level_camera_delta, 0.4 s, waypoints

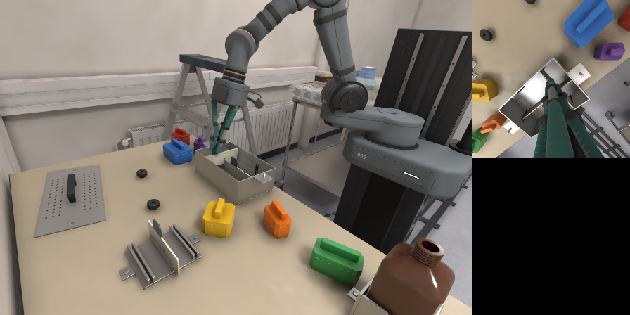R -38 321 695, -19 97 -15, -62 0 79, 7. Base. Camera 409, 3 45 89, 100 -7 0

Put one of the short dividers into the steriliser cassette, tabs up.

R500510500500500500493 B500500500
